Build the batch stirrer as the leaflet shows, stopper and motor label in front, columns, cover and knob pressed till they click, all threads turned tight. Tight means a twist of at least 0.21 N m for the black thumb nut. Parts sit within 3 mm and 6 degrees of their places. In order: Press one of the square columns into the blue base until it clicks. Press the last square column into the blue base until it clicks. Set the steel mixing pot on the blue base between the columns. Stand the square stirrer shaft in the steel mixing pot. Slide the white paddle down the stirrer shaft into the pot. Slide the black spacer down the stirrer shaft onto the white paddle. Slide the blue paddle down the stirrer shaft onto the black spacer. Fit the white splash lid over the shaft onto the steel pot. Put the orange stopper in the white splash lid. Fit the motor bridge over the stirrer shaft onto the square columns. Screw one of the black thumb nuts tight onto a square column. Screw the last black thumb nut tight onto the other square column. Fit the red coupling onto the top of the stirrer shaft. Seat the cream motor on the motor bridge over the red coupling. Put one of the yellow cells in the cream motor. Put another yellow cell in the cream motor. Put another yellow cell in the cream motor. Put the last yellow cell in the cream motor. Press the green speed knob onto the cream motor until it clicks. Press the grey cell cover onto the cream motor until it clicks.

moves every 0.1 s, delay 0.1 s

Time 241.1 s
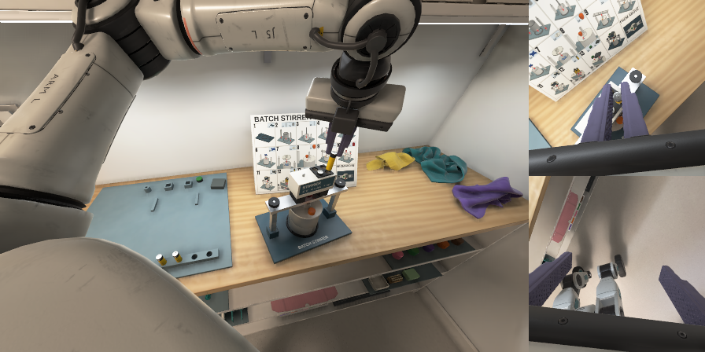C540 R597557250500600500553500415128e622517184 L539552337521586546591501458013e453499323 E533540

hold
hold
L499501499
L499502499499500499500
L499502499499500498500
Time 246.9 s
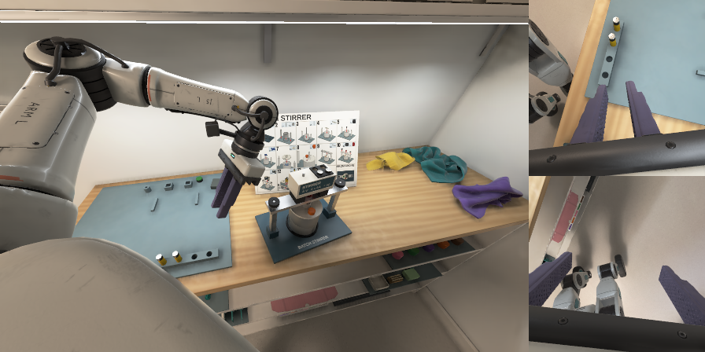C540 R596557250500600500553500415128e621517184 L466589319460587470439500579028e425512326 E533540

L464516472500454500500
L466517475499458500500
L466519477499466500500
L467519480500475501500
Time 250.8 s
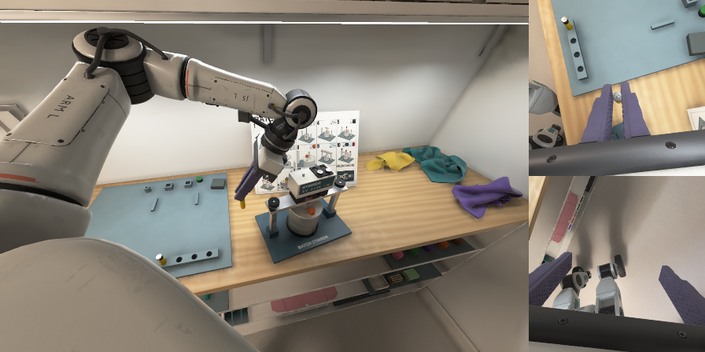C540 R596557250500600500553500415128e621517184 L483584334450586501504501600013e444508328 E533540

L549478530501550499500e519487493
L550474526501551499500
L550469521500550499500
L547464515500549499500
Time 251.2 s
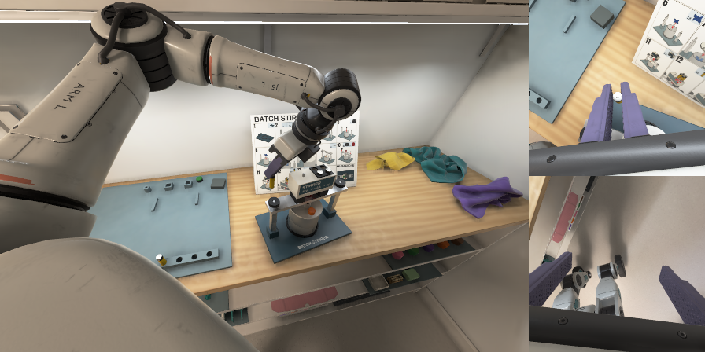C540 R596557250500600500553500415128e621517184 L505574346465587536573501568013e454502325 E533540

L543460507501549499500
L537460496501543499500
L529466485500531500500
L521479480500519500500e500489494
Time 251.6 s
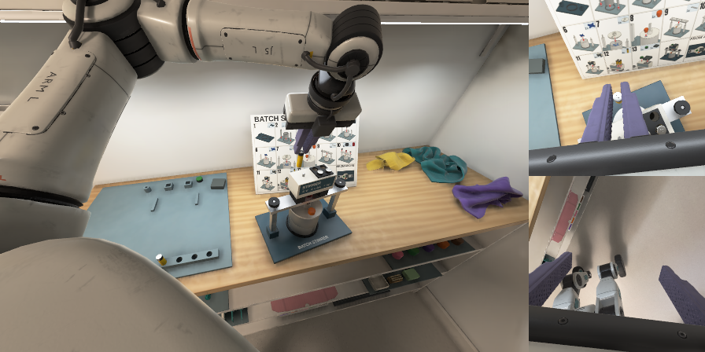C540 R597557250500600500553500415128e622517184 L524557349499587550600500503013e450498323 E533540

L514493479500510500500
L508502483500504500500
hold
hold
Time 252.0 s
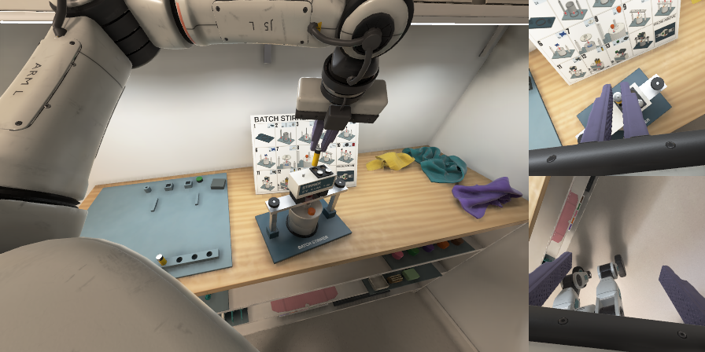C540 R597557250500600500553500415128e622517184 L531552341508586550599500484013e452495321 E533540

hold
hold
L500500499
L499501498500500499500
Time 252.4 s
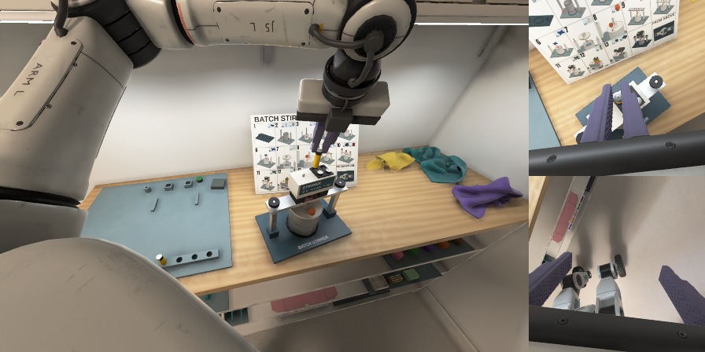C540 R597557250500600500553500415128e622517184 L531553340508587549599500484013e452495321 E533540

L499501496501500498500
L499502497
L500503499
L501504502
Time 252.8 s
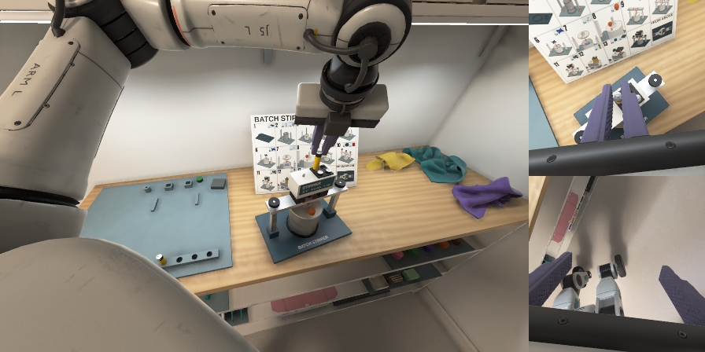C540 R597557250500600500553500415128e622517184 L531554339510586550599498484013e451495321 E533540

L501503503
L500502502
L500502501
L500502501
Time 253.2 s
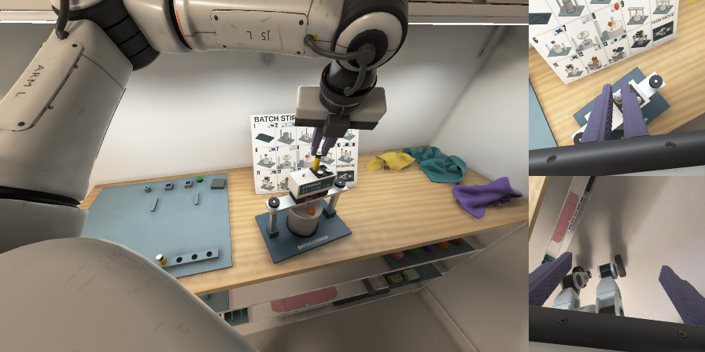C540 R597557250500600500553500415128e622517184 L531555340510586550599498484013e451495321 E533540

L500503500
L500504499
L500505499
L500505500
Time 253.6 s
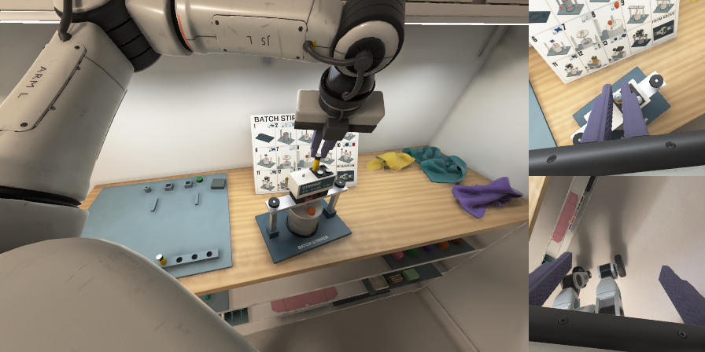C540 R597557250500600500553500415128e622517184 L531556340510586550599498484013e451496322 E533540

L500505500
L500505500
L500505500
L500505500
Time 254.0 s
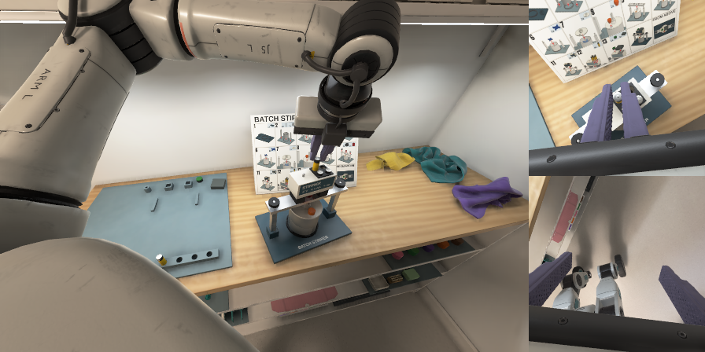C540 R597557250500600500553500415128e622517184 L531559340510586550599498484013e451497322 E533540

L500506500
L500506500
L500505500
L500505500
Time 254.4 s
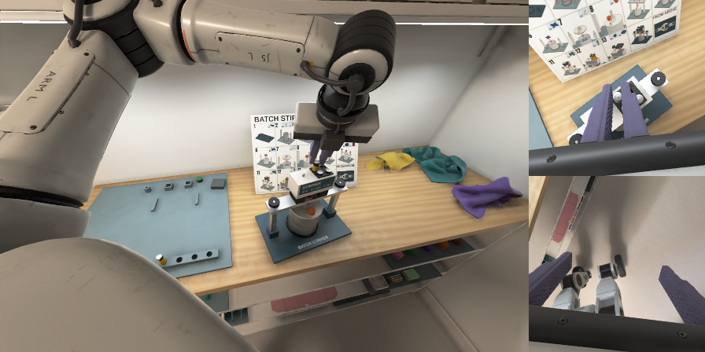C540 R597557250500600500553500415128e622517184 L531561340510586550599498484013e451498323 E533540

L500506500
L500506500
L500506500
L500505500
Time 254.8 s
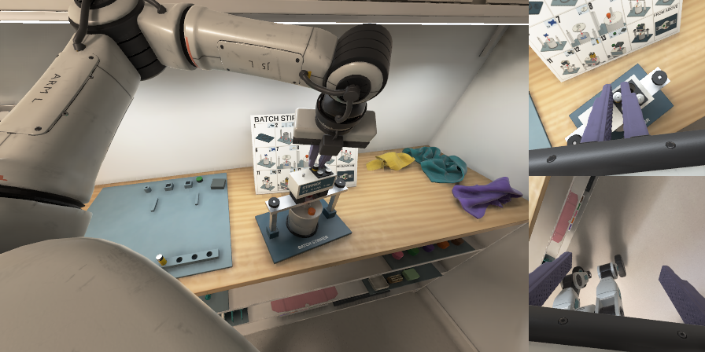C540 R597557250500600500553500415128e622517184 L531564340510586550599498484013e452499323 E533540

L500504500
hold
hold
L500500500500500500510
L500500500500500500509
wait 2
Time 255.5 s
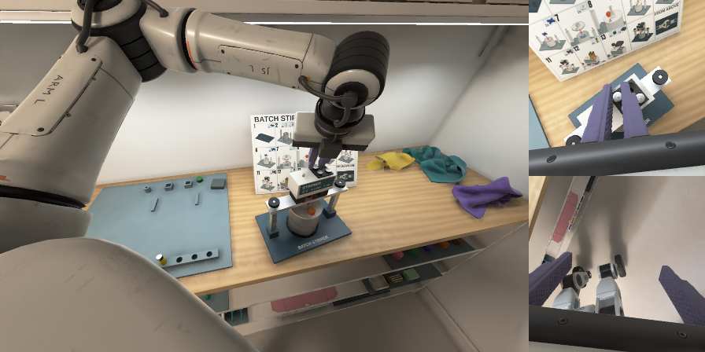C540 R597557250500600500553500415128e622517184 L531565340510586550599498484013e452500324 E533540

hold
hold
L500500503
L502499513
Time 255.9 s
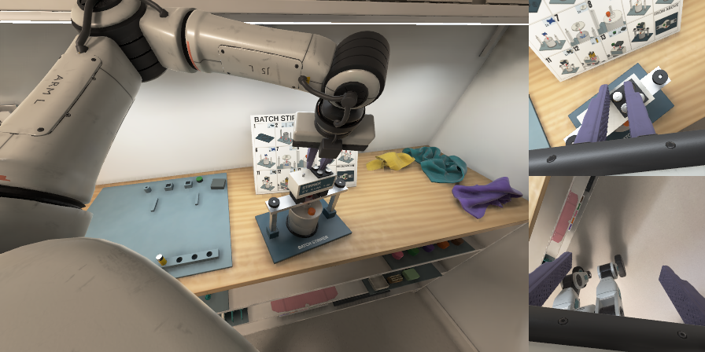C540 R597557250500600500553500415128e622517184 L531565340510586550599498484022e452500324 E533540

L503498523
L503499529
L500503530500497500500
L491516526500492500500
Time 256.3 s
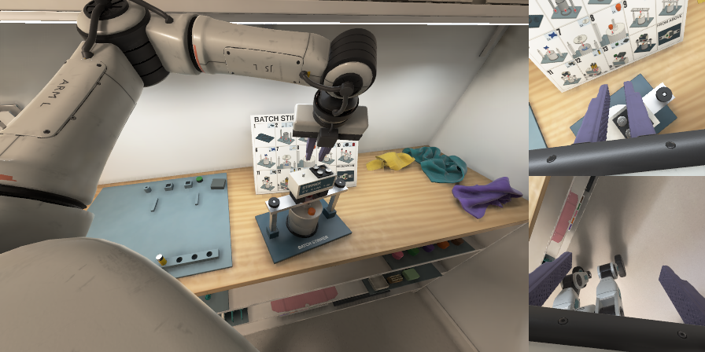C540 R597557250500600500553500415128e622517184 L532565351509586550599498485022e451501325 E533540

L479529521500484500500
L465536515500471500500e503510504
L453536506500460500500e506509503
L446527495500454501500e502508503
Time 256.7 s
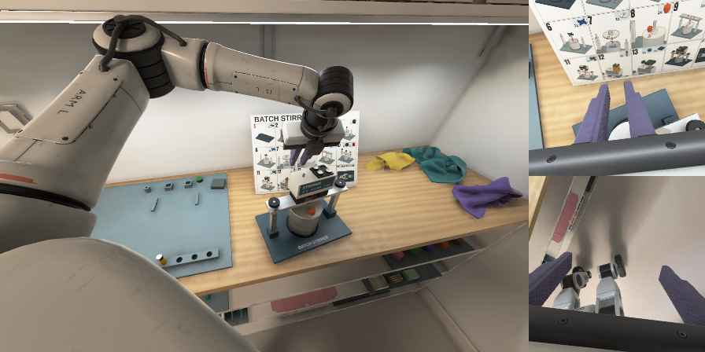C540 R597557250500600500553500415128e622517184 L520578359492587549598498519022e452506327 E533540

L442517486500453501500e496505502
L441508479500452500500
L442504474500452500500
L445505470500452501500
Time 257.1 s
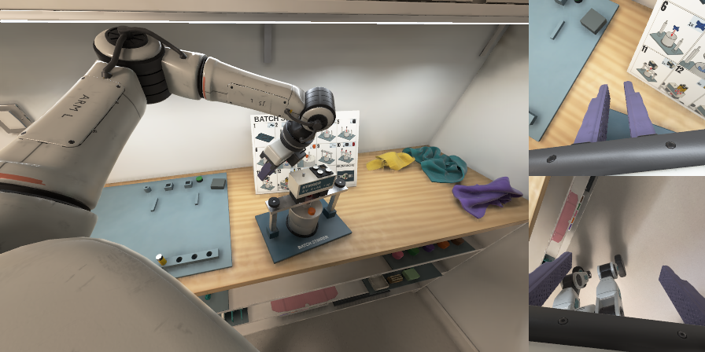C540 R597557250500600500553500415128e622517184 L495584352461587531560498580022e449509328 E533540

L447507467499452501500
L450508465499452500500
L452510463499452500500e456509497
L453512463499451500500e449510492
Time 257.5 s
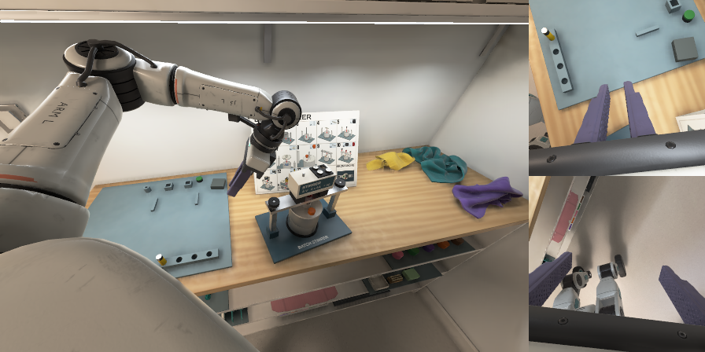C540 R597557250500600500553500415128e622517184 L472588337450587497492499600022e435512329 E533540

L456514463499451500500e441515486
L458515463499452500500e436522479
L461515464499453500500e431527469
L463515464500454500500e433532459
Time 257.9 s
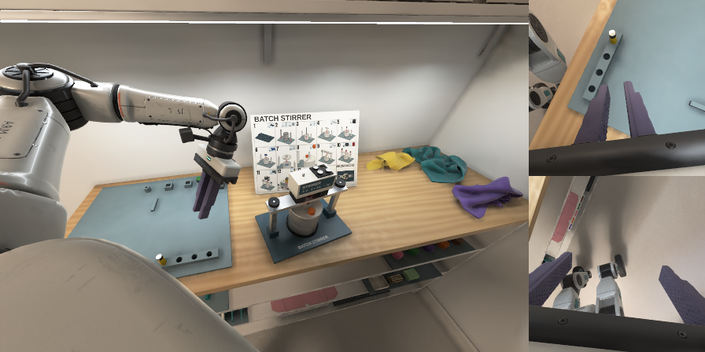C540 R597557250500600500553500415128e622517184 L452594321466587463426500568022e410519322 E533540

L465515465500457500500
L467515466499466500500
L468513469499475500500e460537443
L474509476500486501500e474518455
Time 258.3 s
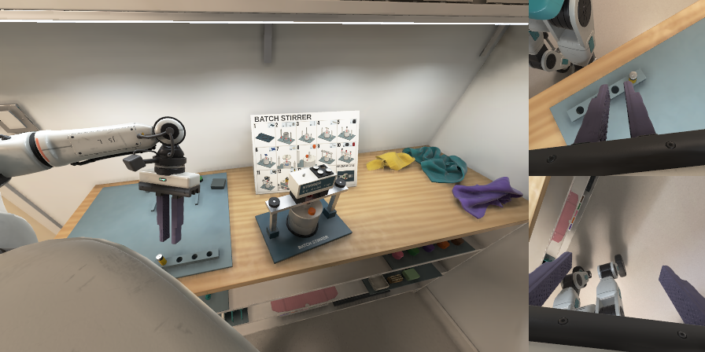C540 R597557250500600500553500415128e622517184 L437601305494586450401501515022e382537300 E533540

L481506483500495502500e486506472
L491503492500499501500e495502488
Le499498498
hold
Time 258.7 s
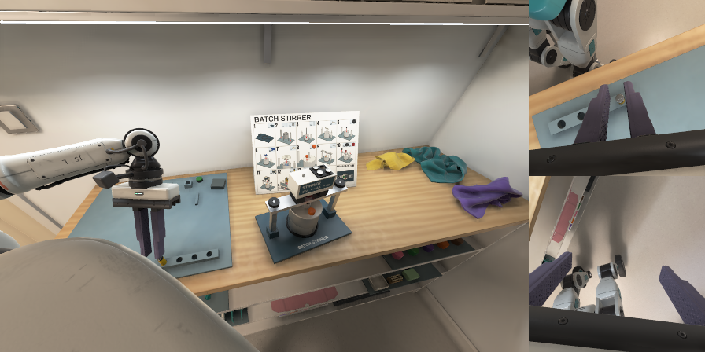C540 R597557250500600500553500415128e622517184 L430603299498587450400500505022e374543285 E533540

hold
L500500501500500500506
L500500500
hold
hold
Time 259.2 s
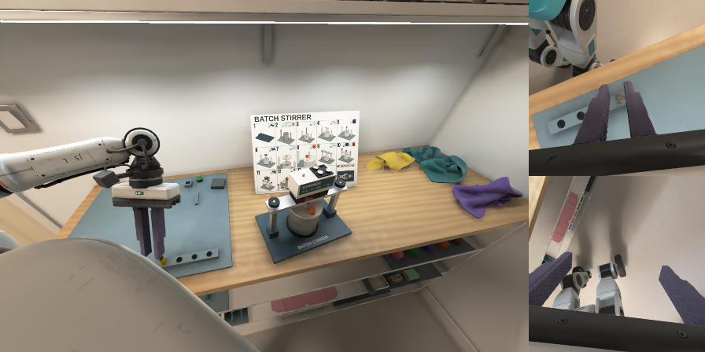C540 R597557250500600500553500415128e622517184 L430603299498587450400500505022e374542285 E533540

hold
hold
L500501500
L500507500500501500500
L499513500
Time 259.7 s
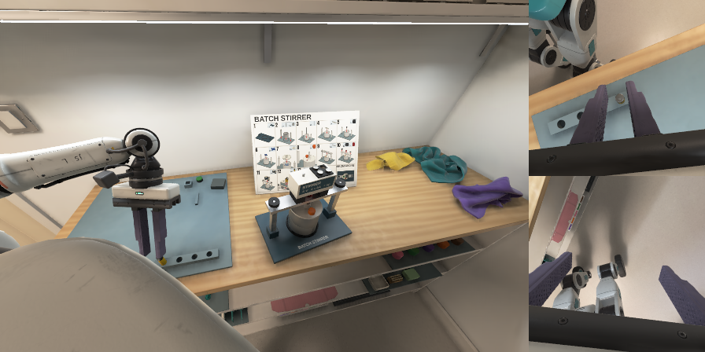C540 R597557250500600500553500415128e622517184 L430603299497587450400500506028e374542285 E533540

L499515501
L499514501
L499509500
hold
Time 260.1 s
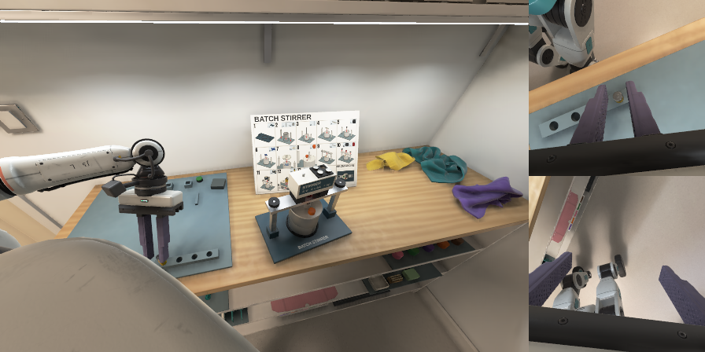C540 R597557250500600500553500415128e622517184 L430610299497586450400500506028e374541286 E533540

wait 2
L501500500500500500472
hold
L500500500
hold
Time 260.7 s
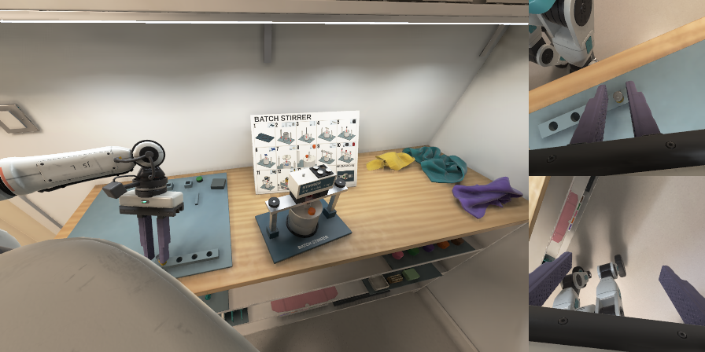C540 R597557250500600500553500415128e622517184 L430610299497587450400500506028e374541286 E533540

hold
hold
L500494500
L500485500
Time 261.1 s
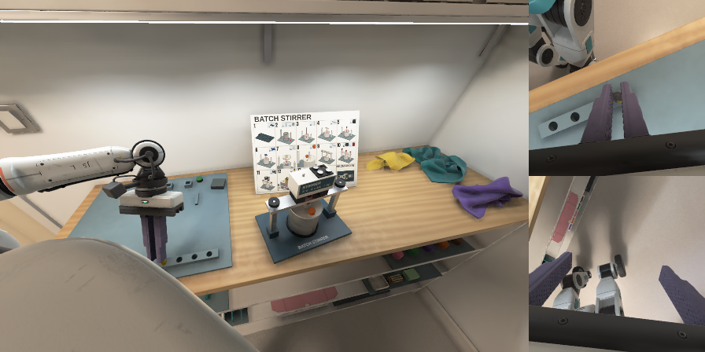C540 R597557250500600500553500415128e622517184 L430610299497586450400500506013e374541286 E533540

L504478502500501500500
L511476506500503500500
L521474514499512501500
L532472522499525501500
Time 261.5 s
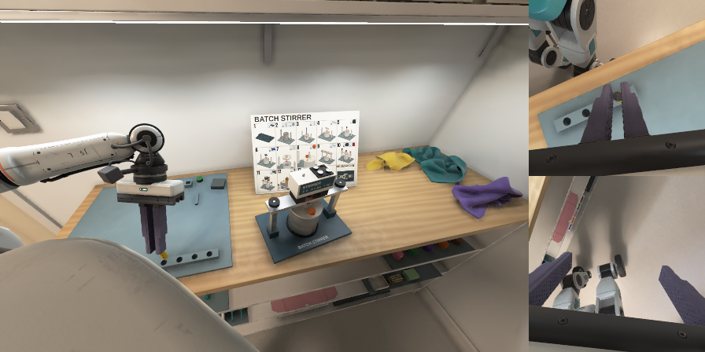C540 R597557250500600500553500415128e622517184 L433600301495587450401500511013e375540289 E533540

L539475528500536500500
L540481531500544499500e563466560
L540487532500547499500
L542491534501548499500e570469537
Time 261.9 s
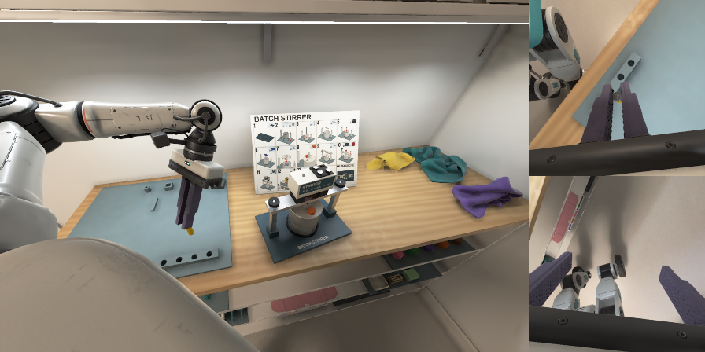C540 R597557250500600500553500415128e622517184 L450590314467586461423500564013e397528315 E533540

L543494534500549499500e569467525
L544494535500549499500e564468514
L546493534501549499500e556471505
L547490533501549499500e546480501
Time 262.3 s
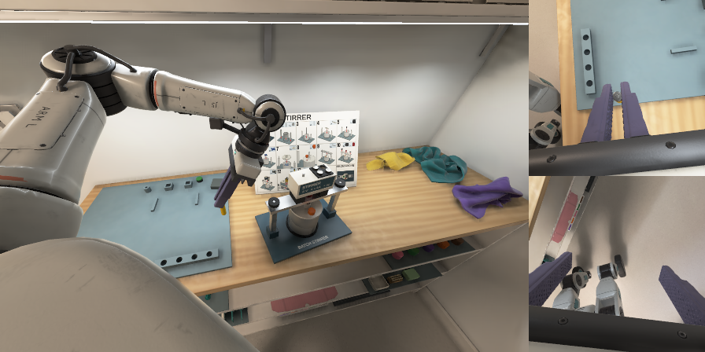C540 R596557250500600500553500415128e621517184 L469587329450586493488501599013e427514328 E533540

L549487532501549499500e536487499
L550485530500549499500e526489497
L551481527500549499500e517489496
L551476524500549499500e509489495
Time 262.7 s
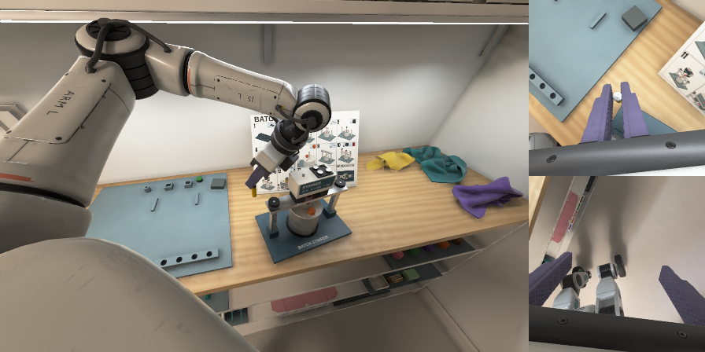C540 R596557250500600500553500415128e622517184 L491580342459586529559501581013e445507327 E533540

L551472520500549499500e501489495
L550469516501549499500e494491496
L549466510501549499500e490492497
L548463504500548499500e488498499
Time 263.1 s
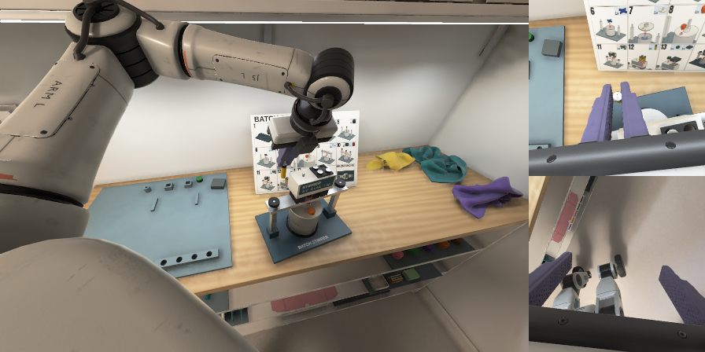C540 R596557250500600500553500415128e622517184 L514568350490587549598501519013e447502325 E533540

L545464496500542499500e495500500
L541470488500531500500
L532480483500519500500
L521492481501509500500
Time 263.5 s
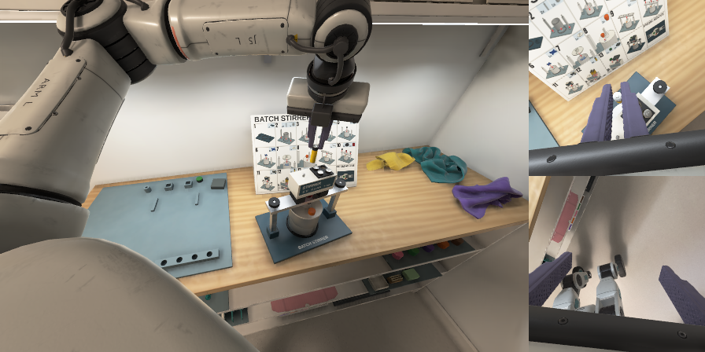C540 R597557250500600500553500415128e622517184 L533553347518587546593500464013e446501324 E533540

L510500486501504500500
L503501494500501499500
L501501499499500499500
L500501500
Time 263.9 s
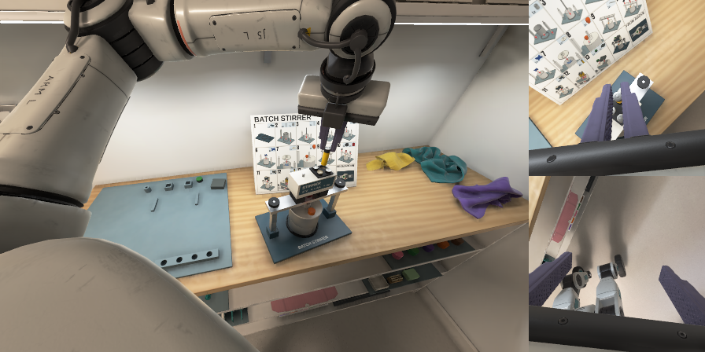C540 R597557250500600500553500415128e622517184 L537552342521586546591500459013e449499324 E533540

hold
L499500499
L498501497501500501500
L498502497
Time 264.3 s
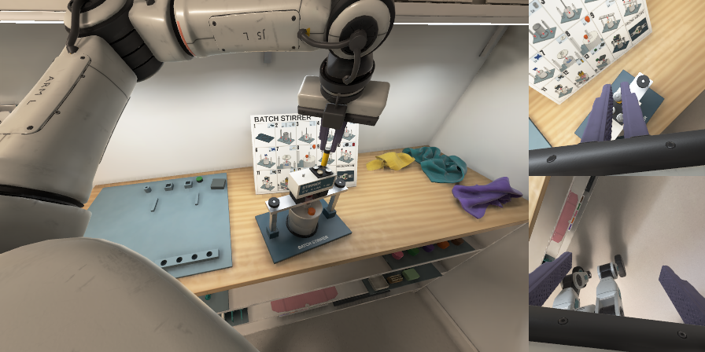C540 R597557250500600500553500415128e622517184 L537553342521586546591500459013e449500324 E533540

L499503498
L500504500
L501504502
L501503503
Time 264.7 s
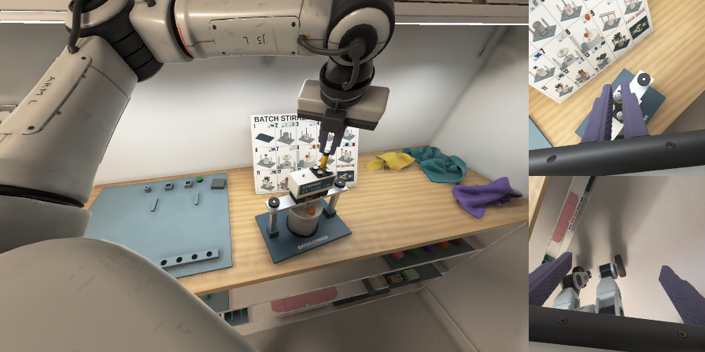C540 R597557250500600500553500415128e622517184 L537554341520586546591501459013e449500324 E533540

L501502502
L501502501
L500502500
L500503500
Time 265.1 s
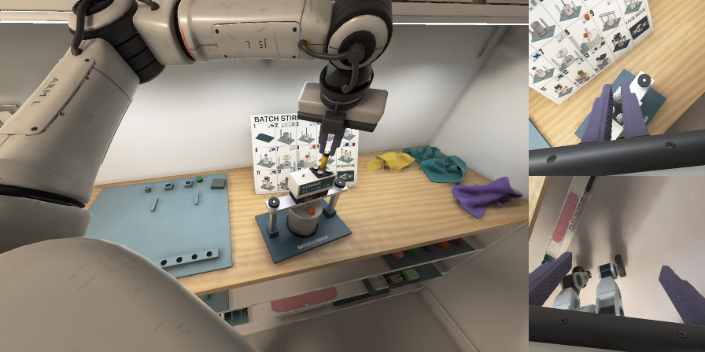C540 R597557250500600500553500415128e622517184 L537555342520586546591501459013e450500324 E533540

L500504500
L500504500
L500505500
L500506499
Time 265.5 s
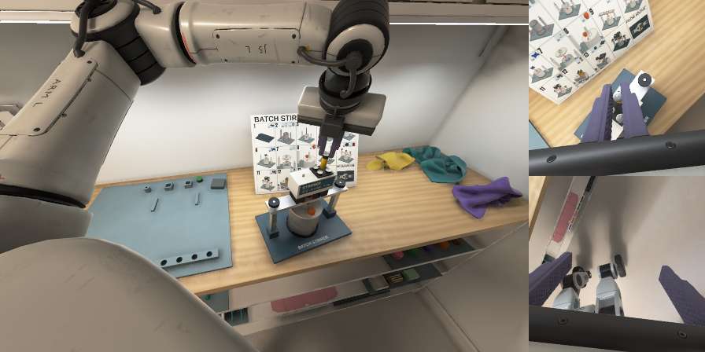C540 R597557250500600500553500415128e622517184 L537557342520586546591501458013e450501325 E533540

L500506499
L500505500
L500505500
L500506500
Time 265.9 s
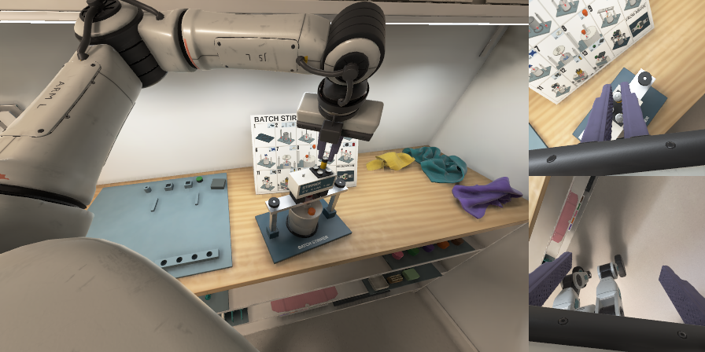C540 R597557250500600500553500415128e622517184 L537559342520586546591501459013e450502325 E533540

L500506500
L500505500
L500505500
L500506500
